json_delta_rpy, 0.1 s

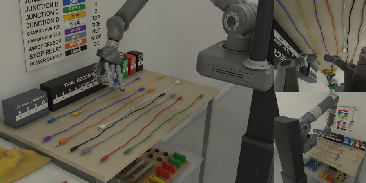R 629 139 126, 7 33 -94, -94 34 5, 20, tips 0 -23 158, 30 124 157, 0 20 160, -30 124 157. Base. Camera -388 1323 761, 52 -76 -40, -82 -58 3

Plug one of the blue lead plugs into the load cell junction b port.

{"arm": {"position": {"x": 7.8, "y": 18.5, "z": -11.8}, "rotation": {"roll": 1.0, "pitch": -0.2, "yaw": 3.0}}}
